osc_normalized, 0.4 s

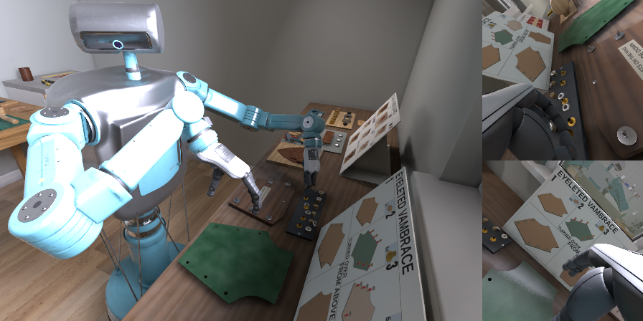R 500 -144 203, 1 0 -100, 100 0 1, 96, tips 15 -12 123, 21 106 124, 4 106 125. L 605 226 41, 1 1 -100, -40 92 0, 0, tips 18 -36 106, 19 -54 108, 7 -45 64. Base. Camera 719 -563 569, -37 79 -49, 90 44 1

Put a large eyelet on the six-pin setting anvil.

[0.000, 0.000, 0.000, 0.000, 0.000, 0.000, -1.00, 0.000, 0.000, 0.000, 0.000, 0.000, 0.000, 0.000, 0.000, 0.000, -0.484, -0.052, 0.006, -0.010, 0.004, 0.280, 1.00, 0.000, 0.000, 0.000, 0.000, 0.000, 0.000, 0.000, 0.000, 0.000, 0.000, 0.000, 0.000]
